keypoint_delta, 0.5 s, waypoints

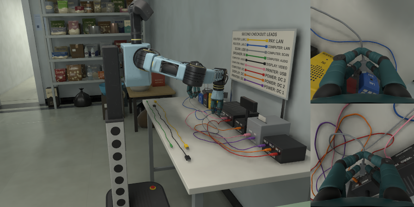R 338 458 1321, -4 100 1, 43 1 90, 0, tips 19 -2 130, 19 8 130, -19 14 129, -19 -12 129. L 263 466 1720, -3 100 -3, -66 0 75, 0, tips 18 3 131, 19 -6 132, -19 -9 130, -19 17 130. Base. Camera 560, -1 29 96, 100 3 0

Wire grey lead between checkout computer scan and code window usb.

R474517650509501494488501497t500528478i500459465m500460470r500539470 L504529507505501507490501499t500469476i500545459m500540466r500458470 B500500500
